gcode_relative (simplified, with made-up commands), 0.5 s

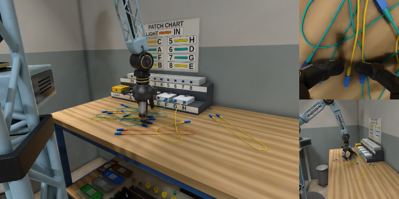R 467 -411 8, 5 -1 -100, 96 -28 5, 17, tips 0 -21 158, 30 123 159, 0 20 160, -30 124 157. Base. Camera -366 -271 347, 94 -19 -28, -21 -98 -4

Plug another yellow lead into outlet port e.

G91 G1 X-0.8 Y-6.0 Z-0.5 A0.0 B0.0 C0.0 S7.5
M100 (thumb) 0.0 4.9 -0.6
M100 (middle) 0.0 -6.6 -0.9
